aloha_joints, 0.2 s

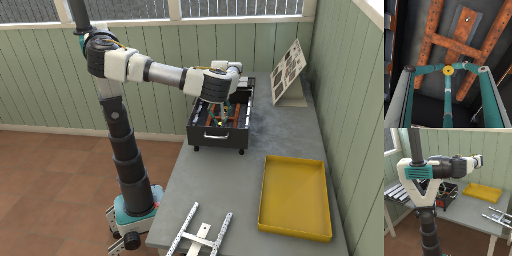R joints 75 33 -97 92 -104 76 -80, 487 -74 87, 0 0 -100, 78 -63 0, 21, tips 0 -16 198, 15 9 199, -15 8 199. Torso joints 455. Base. Camera 72 -1204 908, 19 80 -57, 95 -28 -9
[1.317, 0.582, -1.690, 1.605, -1.808, 1.325, -1.393, 0.12, 0.000, -0.016, 0.198, 0.015, 0.009, 0.199, -0.015, 0.008, 0.199, 0.455, 0.000, 0.000, 0.000]

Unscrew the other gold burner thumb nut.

[1.349, 0.577, -1.734, 1.603, -1.783, 1.297, -2.121, 0.03, 0.000, 0.002, 0.192, -0.008, -0.006, 0.189, 0.009, -0.003, 0.189, 0.455, 0.000, 0.000, 0.000]
